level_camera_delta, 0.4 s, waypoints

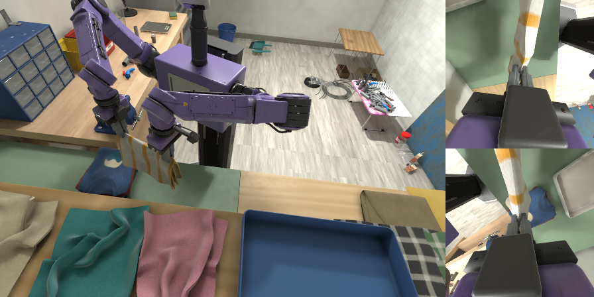R -308 580 549, 5 100 -3, -49 0 -87, 8. L -140 581 453, -5 100 3, 49 0 87, 9. Base. Camera 1686, 5 76 65, 100 -6 0

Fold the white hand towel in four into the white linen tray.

R476505496494496503496 L480504501494496503496 B500500500
